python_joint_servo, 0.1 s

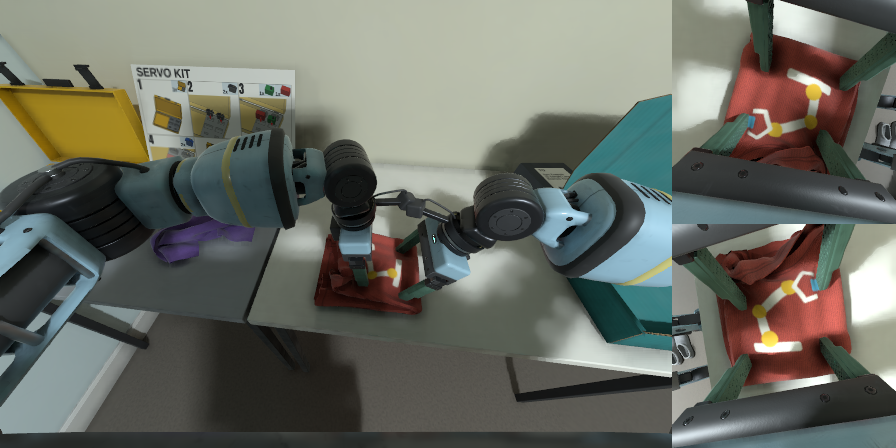R joints 113 53 -84 121 89 -65 -16, 459 -137 24, 5 43 -90, 99 -13 0, 95. L joints 121 11 -89 94 88 -80 -14, 481 -57 34, -1 -20 -98, -99 12 -1, 95. Torso joints 274. Base. Head 0 49. Camera 231 0 422, 66 0 -75, 0 -100 0
right.servo_j([1.970, 0.926, -1.475, 2.118, 1.545, -1.143, -0.286])
right.gripper.move(0.095)
left.servo_j([2.108, 0.192, -1.545, 1.640, 1.536, -1.388, -0.253])
left.gripper.move(0.095)
torso.move(0.274)
base.move(0.000, 0.000, 0.000)
head.move(0.000, 0.850)

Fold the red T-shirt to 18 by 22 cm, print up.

right.servo_j([1.964, 0.923, -1.480, 2.109, 1.546, -1.144, -0.288])
left.servo_j([2.122, 0.199, -1.565, 1.645, 1.548, -1.387, -0.253])
